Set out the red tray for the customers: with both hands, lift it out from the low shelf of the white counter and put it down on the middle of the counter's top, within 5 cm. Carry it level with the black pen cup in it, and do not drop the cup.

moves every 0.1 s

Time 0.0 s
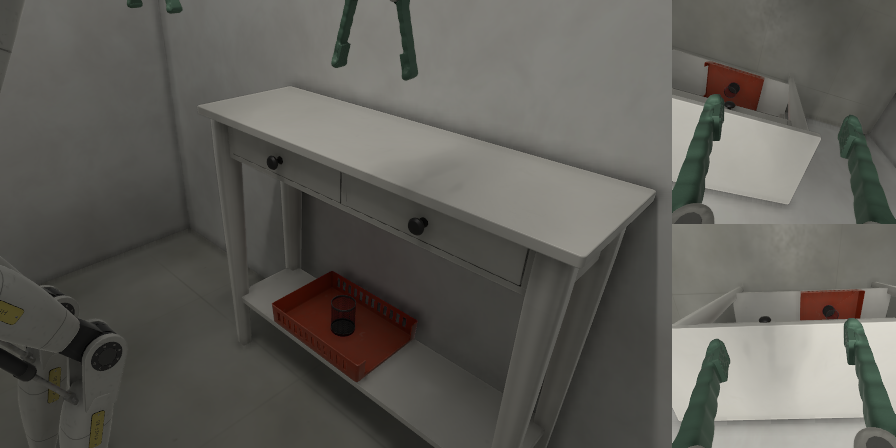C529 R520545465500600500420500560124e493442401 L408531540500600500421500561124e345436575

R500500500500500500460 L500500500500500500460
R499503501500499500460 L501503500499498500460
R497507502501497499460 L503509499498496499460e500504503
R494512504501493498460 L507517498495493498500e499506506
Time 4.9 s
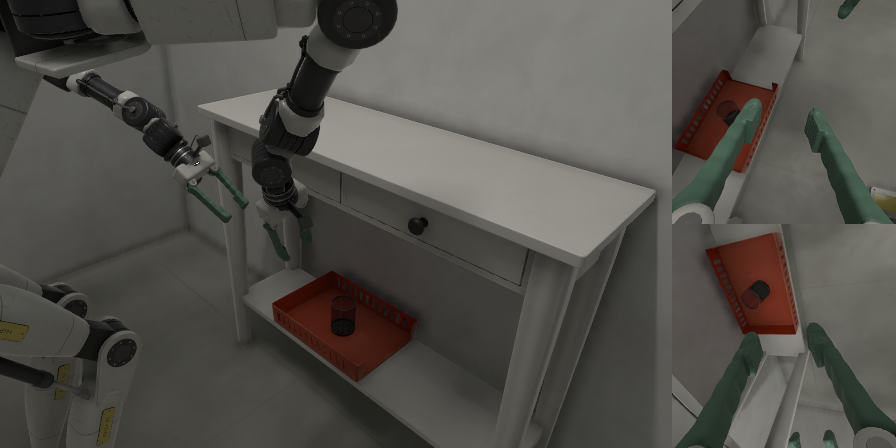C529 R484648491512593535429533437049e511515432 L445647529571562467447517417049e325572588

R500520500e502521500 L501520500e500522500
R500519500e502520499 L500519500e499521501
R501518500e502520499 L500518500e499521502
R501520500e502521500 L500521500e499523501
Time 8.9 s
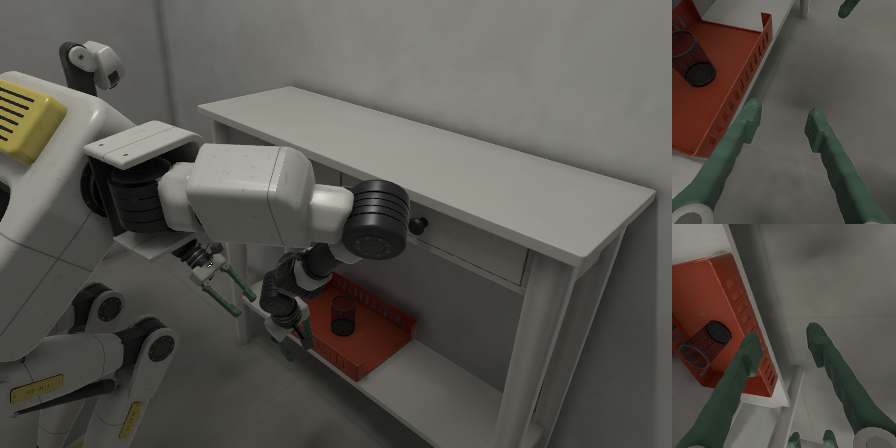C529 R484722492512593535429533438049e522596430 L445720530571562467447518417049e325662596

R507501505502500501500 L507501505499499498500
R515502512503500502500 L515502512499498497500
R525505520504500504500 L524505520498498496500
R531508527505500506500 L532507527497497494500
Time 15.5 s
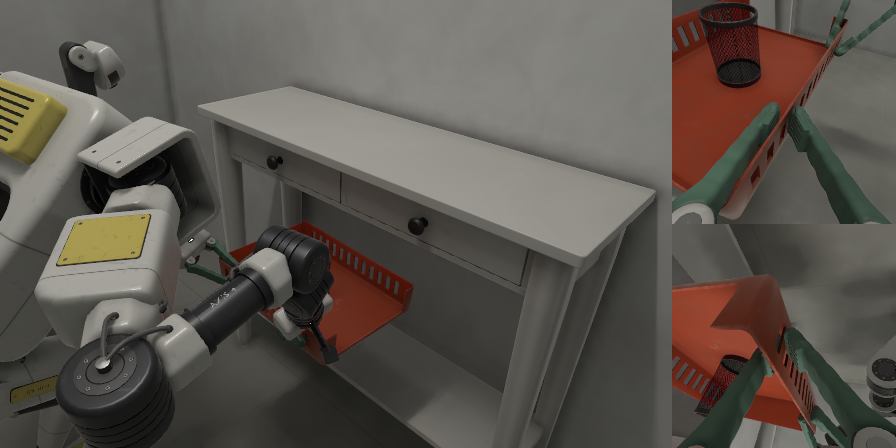C529 R490671442495585552423530444003e444606349 L456664479586541468461509408012e354670569

R487503453e447458489 L480512448e565458493
R490502459 L482512453
R495501469500500497500 L487512463
R497500478 L494509476
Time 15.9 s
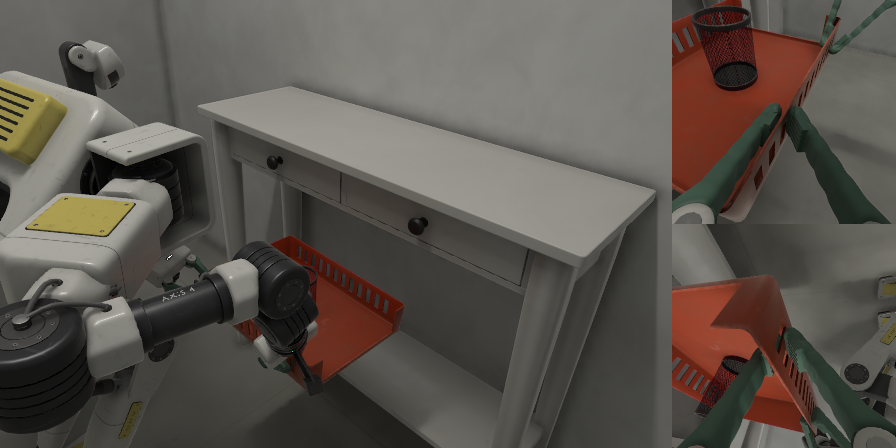C529 R484672426495586550425530441002e428593346 L448666462584541465457514411005e368663565

R499500487 L500506489
L504504498
L506503502
R503499499
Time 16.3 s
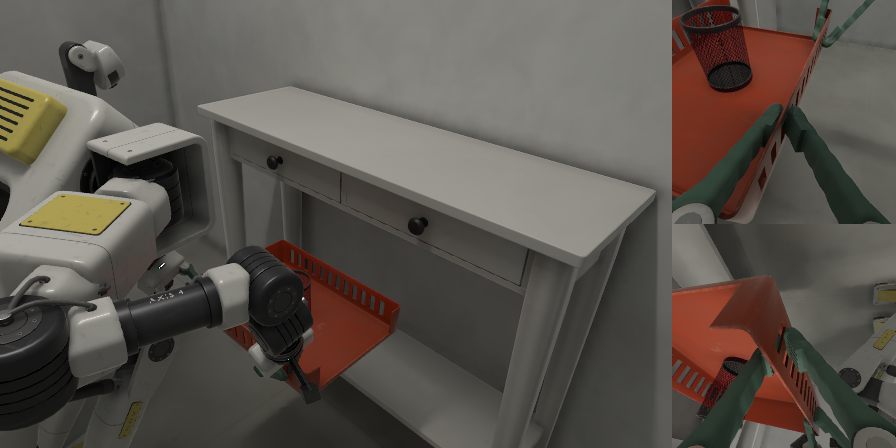C529 R483672423496587550426531440003e425593346 L446667457584541465455517413003e373658563

hold
R502498500 L507500506
R502495500e494497499 L507497506e526471495
R502491500e495493498 L507493506e528461497
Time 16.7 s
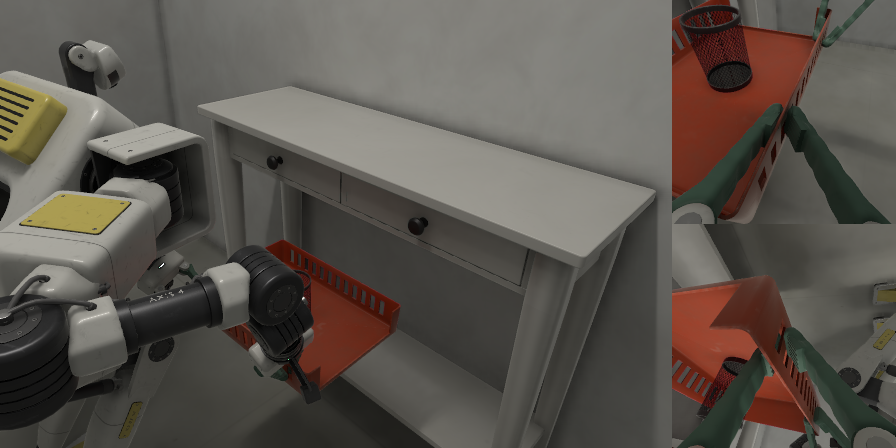C529 R483672423496587550426531441003e425592346 L446667457584541465455517413003e374657564

R502487500e496490497 L507488505e527456497
R502483500e496487496 L507485505e524454496
R502479500e496484495 L506481505e521453495
R502476500e496482495 L506477506e519452495
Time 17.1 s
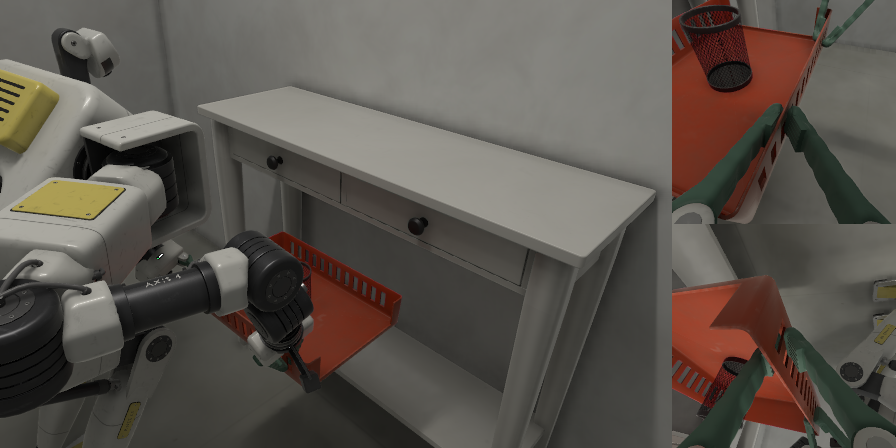C529 R483664422496587550426531441003e426585345 L446660457584541464454517413003e375646565

R502473500502503500500e496481495 L506474506e517454494
R502474501e496482495 L506475506e515456494
R502477501e497484495 L506478506502493501500e515456494
R502479500e497485495 L506480506e514458493
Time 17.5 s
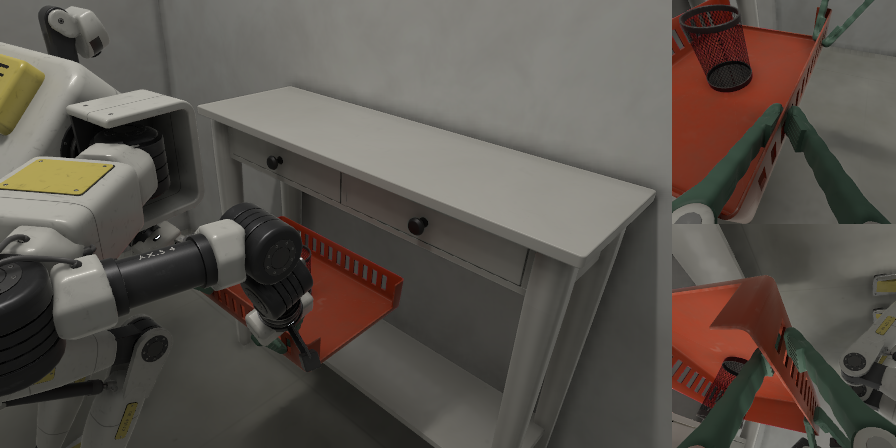C529 R483654423496586550426531441003e427577342 L446649457584541464454518413003e373635566

R502478500e497485495 L506480505e512460493
R501479501e498485495 L506481506e513459493
R501479501502503500500e498485495 L505480506e512460492
R501480501e498485495 L505480506e511461491
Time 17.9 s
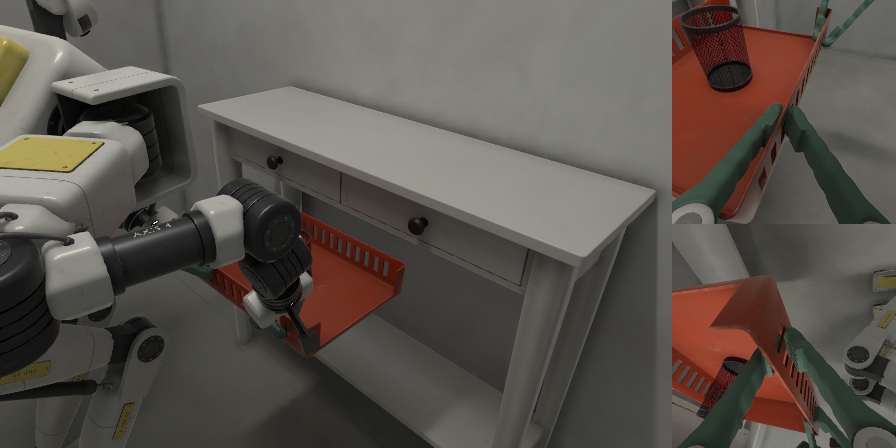C529 R483645423496586550425531441003e428570340 L447641457584541464454518413003e372624567

R502478500e499485495 L505479505e511461491
R502478500e498485495 L506480505e510462491
R501477501e498484495 L505479506e509463491
R501479501e498485495 L505480506e508465491
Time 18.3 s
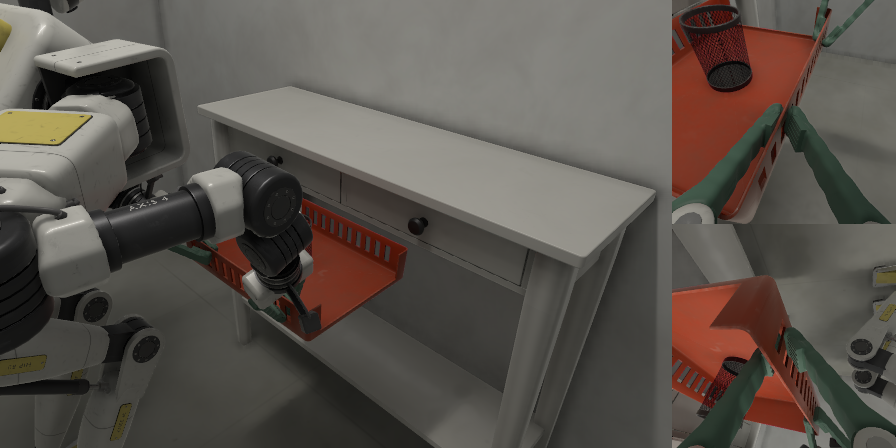C529 R484636422496586551426531441003e429562339 L447631457584541464454518413003e370611567

R501478501e498485496 L505479506e508467491
R502478501e498485496 L505480505e508468490
R501479501e498485496 L505480505e508468490
R501480501e498486496 L505481505e509467490
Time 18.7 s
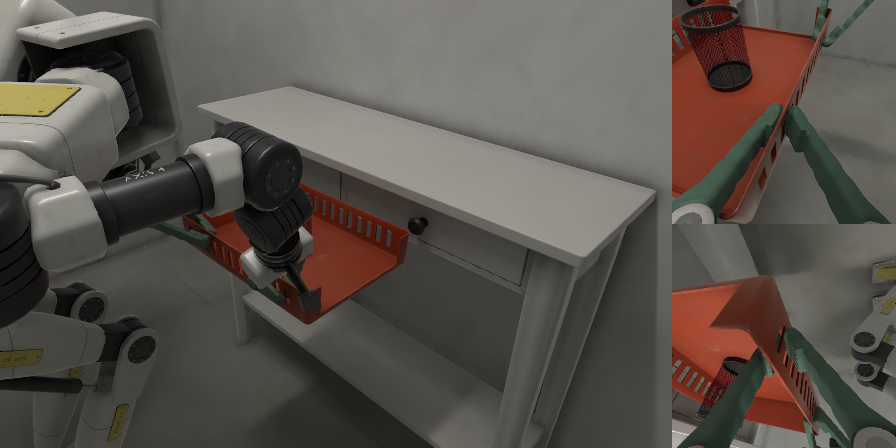C529 R484627422496586551426531441003e431554337 L447622457584541464454518413003e369599567

R501478501e497486496 L505480505e507470490
R501478501e498485497 L505480505e507470490
R501478501e498485497 L504480506e507471490
R500478501e497486497 L504480505e507473490
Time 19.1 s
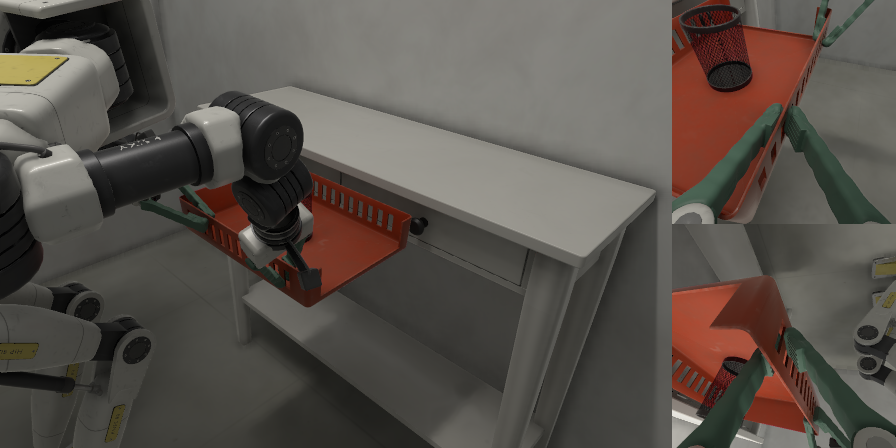C529 R484618423496586551425531441003e432547336 L447613457584542464454518413003e368588567

R501479501e497487497 L504481505e507474490
R501480501e497487497 L504482506e506475490
R501480501e498486498 L504482506e506475490
R501478501e498486498 L504480506e506475490
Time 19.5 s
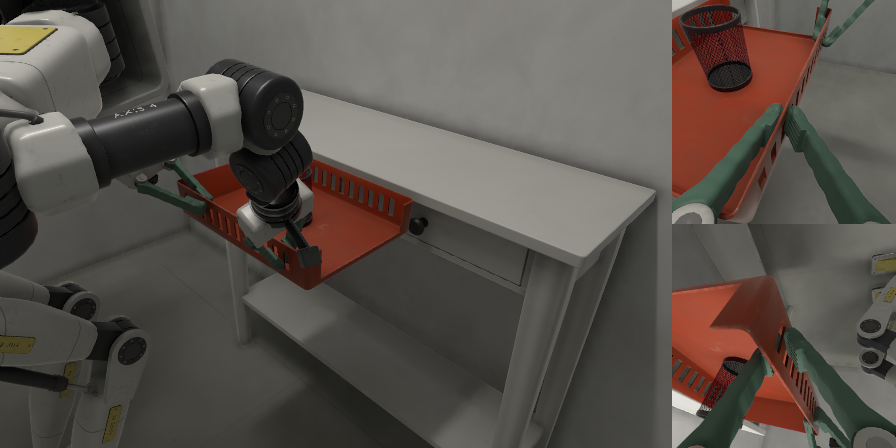C529 R484610423496586551425531441003e433540335 L447605457584542464454518413003e368577567

R501477501e498486498 L504479505e506475490
R501477501e498486498 L504479505e507474490
R501478501e497486498 L504480505e507475490
R501479501501503500500e497487498 L504481506e506476491
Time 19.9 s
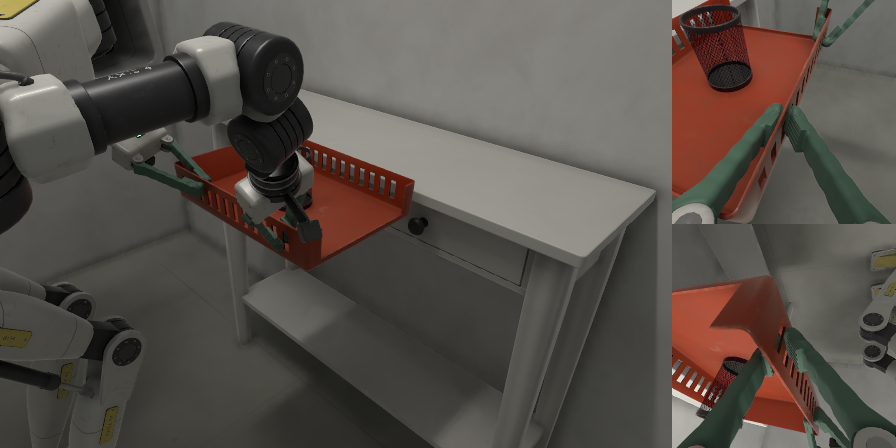C529 R484600423496586551425531441003e434533334 L447596457584542464454518413003e367566566

R501479501e497488498 L504481505e506477491
R501481501e497489498 L504483505e506477491
R500484501e497490499 L504486505e507476490
R500488501e496493499 L504490505e507479491
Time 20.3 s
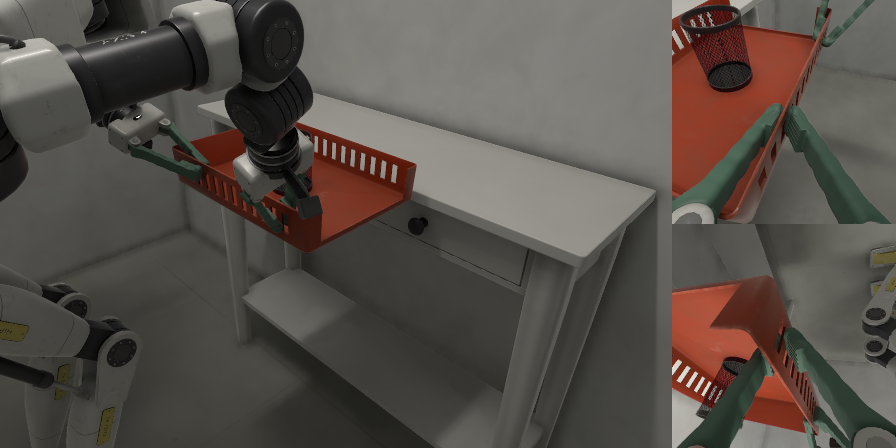C529 R484593423496586550425531441003e434527334 L447588458583542464454518413003e368556566

R500492501 L504494505e508487490
L504498505501492502500e507496490
Le507501490
R501498501
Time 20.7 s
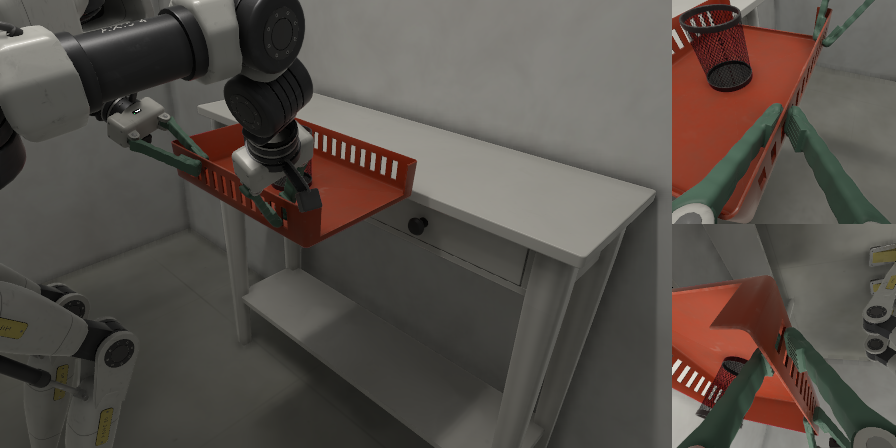C529 R484591422496586550425531441003e435526334 L447586458583542464453517413003e368551567

hold
hold
R501492502e498493497 L504495506
R503486504e500483497 L506488508502493501500
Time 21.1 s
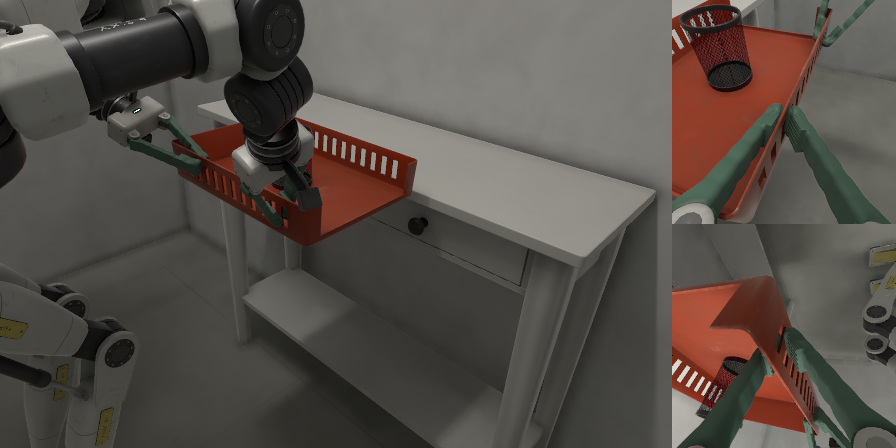C529 R484590423496586550425531441003e435525334 L447585458583542464453517413003e368551567

R508481512e511485501 L511484516e496509497
R513481522 L516484526e492511503
R521487534 L523490537501493500500e491506510
R527492542 L530494546501494500500
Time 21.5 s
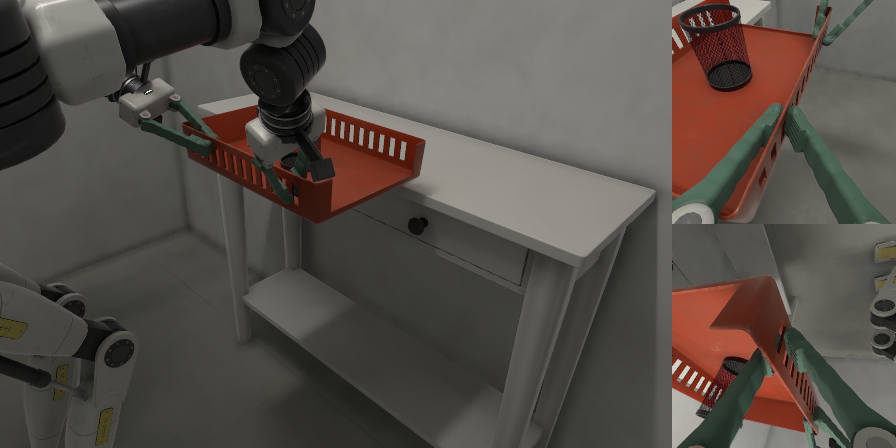C529 R489583430496586550425531441003e446520336 L452579466583543463453518414003e364552571

R530497547501502500500 L533499550
R531498549 L533500552
R531499550 L532500552502494500500
R531499550 L532501552
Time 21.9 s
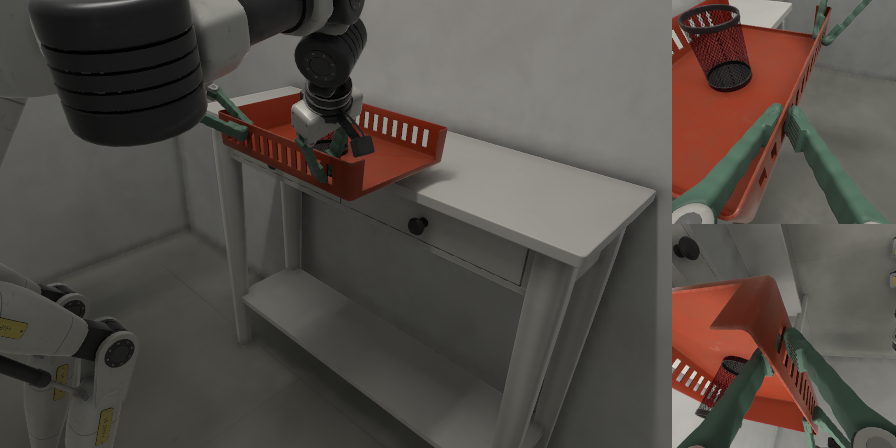C529 R502583449496587550425530441002e469518348 L466579485582543462452517414003e359547580

R531499550 L532500552
R531499550 L532501551501494500500
R531499550 L532500552
R531499549 L532500551
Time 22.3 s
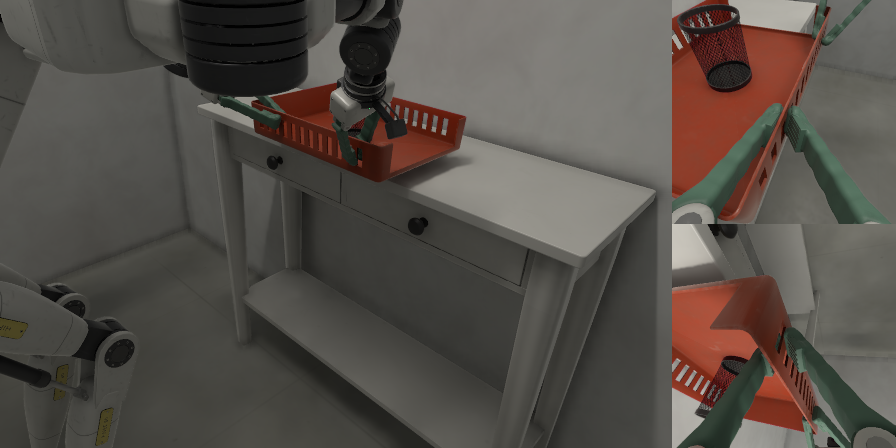C529 R515584469495587550425530441002e488513364 L479579505582543462451517414002e357542584

R530499547 L530501549502494500500
R528500544 L528501546
R524503538 L524505539
R519507530 L519508531
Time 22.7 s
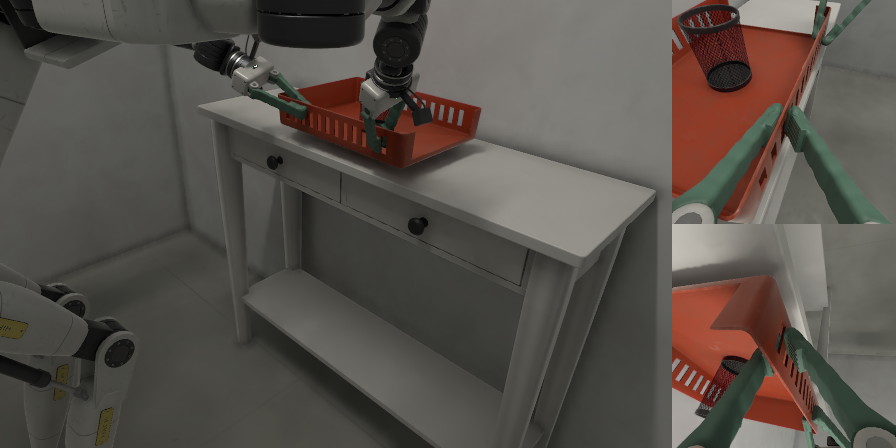C529 R527585487495586550424530442002e499507382 L491580523582543462451517415002e358539584

R512509519 L512511520
R506510509 L506511511
R502506503 L502508505
hold
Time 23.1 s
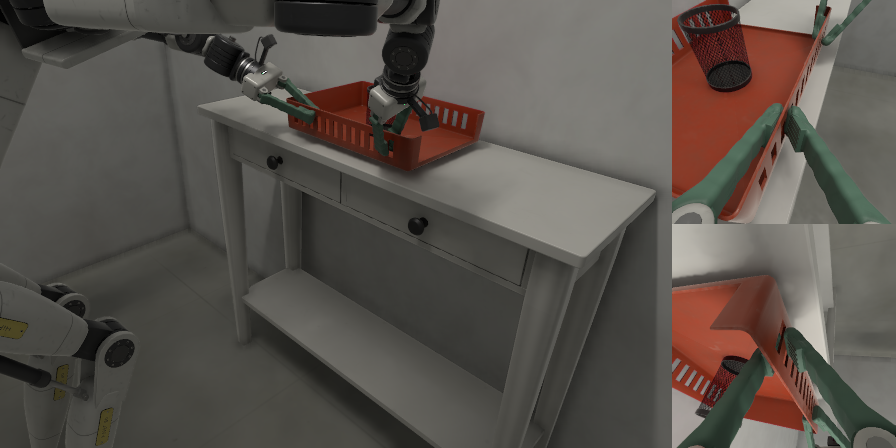C529 R530589492495586551425530442002e502507387 L494584527582542462452517414002e359540583

R501500501
hold
hold
R501501501 L501502503
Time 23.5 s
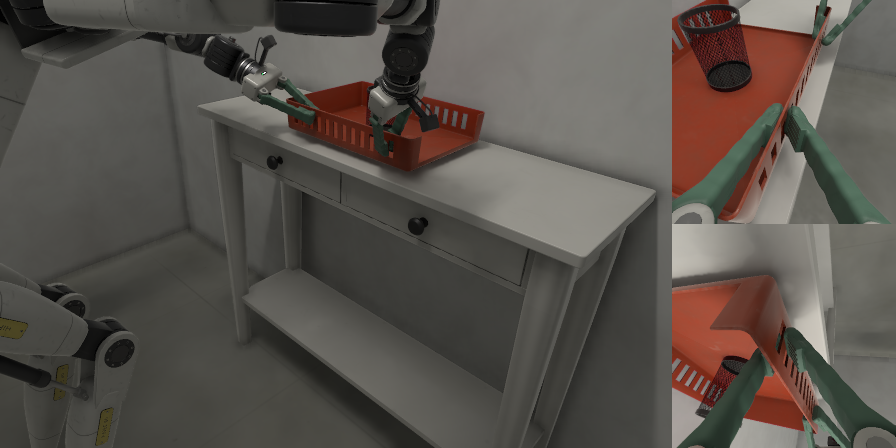C529 R530589492495586551425530442002e502507387 L494584527582543462452518414002e359540583

R501503501 L501505503
R501504501 L501506503
R501505501 L501506503
R501505501 L501506503
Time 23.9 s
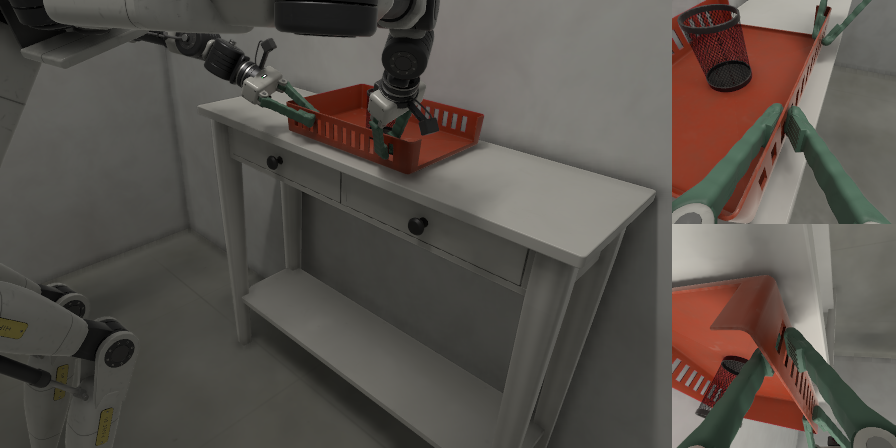C529 R530591492495586551425530442002e502507387 L494586527582542462452518414002e359541583

R501505501 L501506503
R501504501 L501505503
R501504501 L501505503
R501506500 L501507503
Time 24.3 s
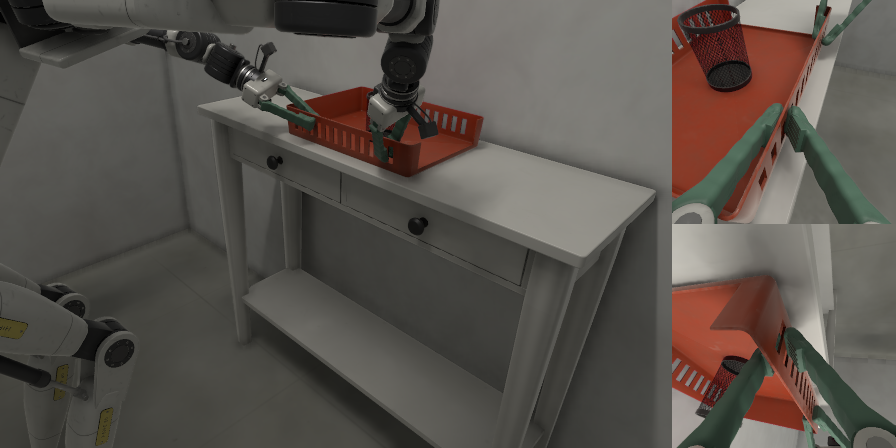C529 R530592492496586550425531441002e502507388 L494588528583542462452518414003e359543582

R501508500 L501508503
R501501500500501500500 L501501500500500500500
hold
hold
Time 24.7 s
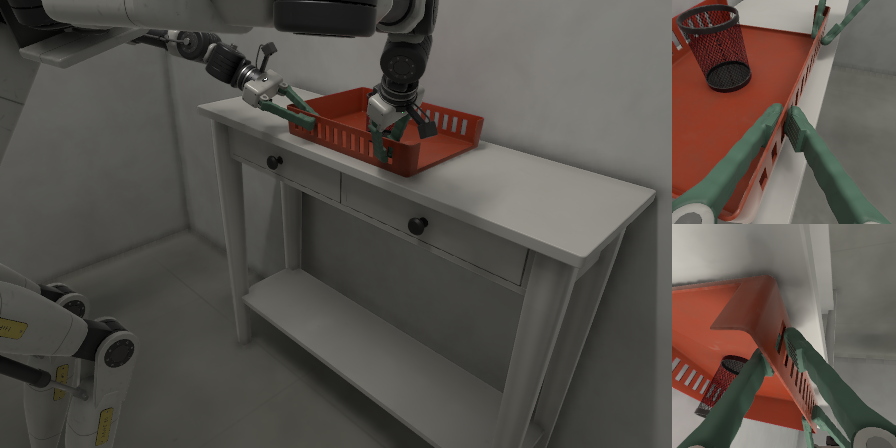C529 R530592492496586550425530442002e502507388 L494588528582542461450518415002e359542582

hold
hold
hold
R501501501501502500534 L500501500500498500534
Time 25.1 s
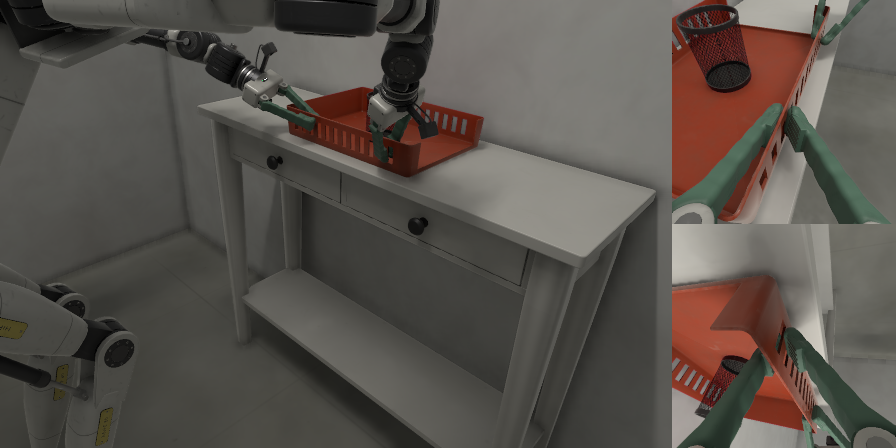C529 R530592492496586550425530441002e502507388 L494588528582542461451518415002e359542582

hold
hold
R501501501501502499500
hold
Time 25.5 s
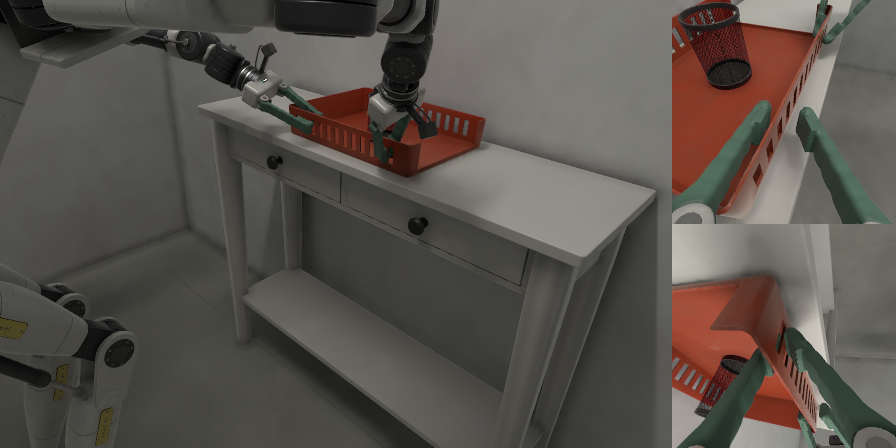C529 R530592492496586550424530443002e502507387 L494588528583542462452518414036e359543582

hold
hold
hold
hold
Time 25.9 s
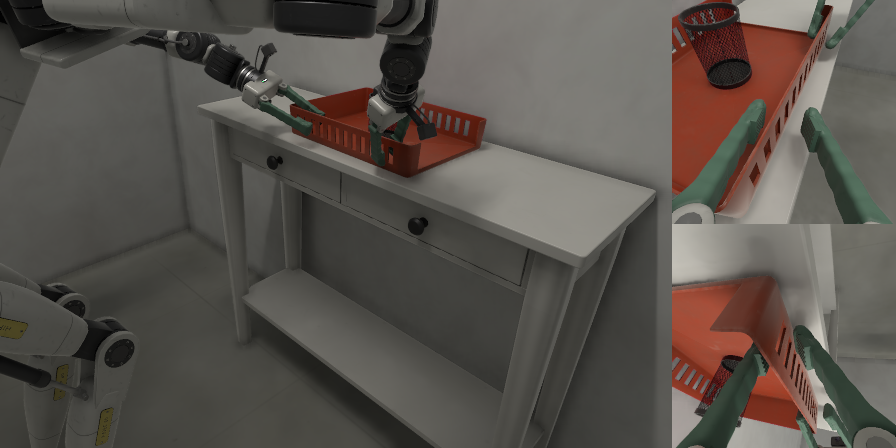C529 R530592492497586551424531443029e502507387 L494588528583542463452518414040e359543582

L500499500
R500497500 L500498500
R500491500 L499492501
R500482500 L497483502
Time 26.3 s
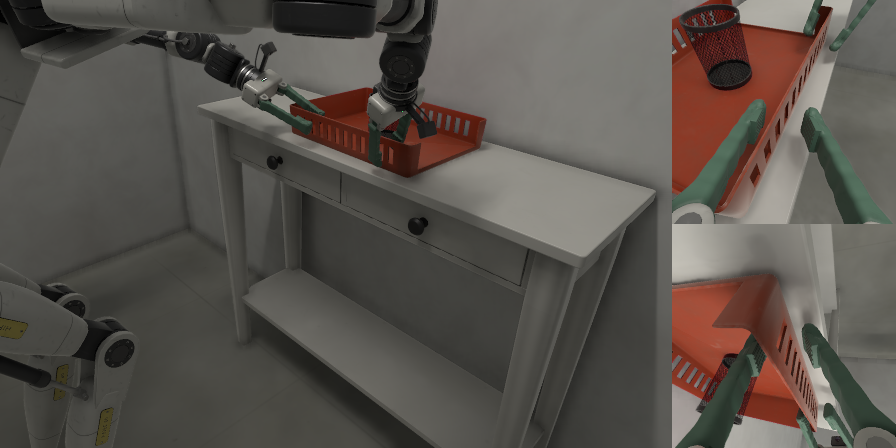C529 R530591492497586551424531443040e502507387 L494587528583542463452518414040e359542583

R499470500 L493472503
R496461497500500500534 L489465500500500500534
R489460486 L483465488
R483465475 L478469476
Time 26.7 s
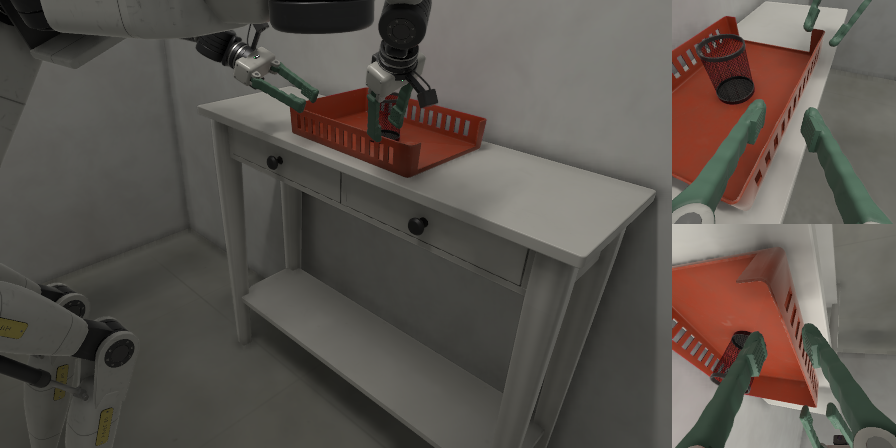C529 R528576490498586551424532444042e500505383 L489573527583542463452517414040e356536588

R479475469 L477478470
R478483470 L480484471
R483490477 L485491478
R489494486 L491494486
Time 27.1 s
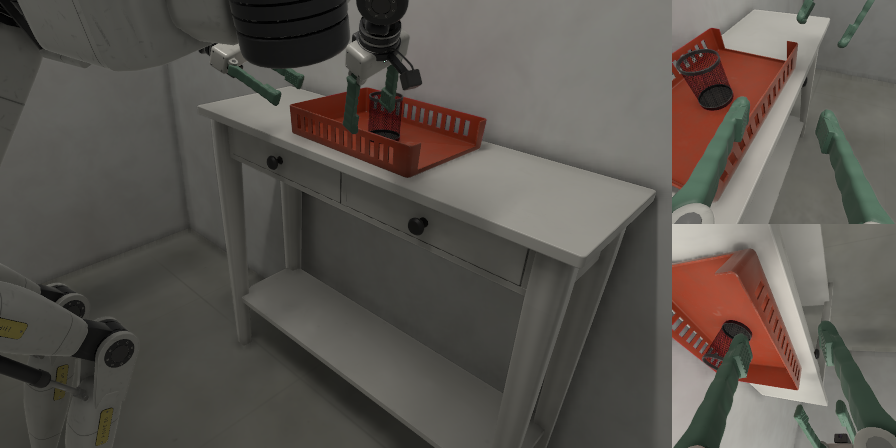C529 R520568478498586552424532444074e493509372 L480566515583542463452518414074e354534590

R495498493 L496497494
hold
R500500500
hold
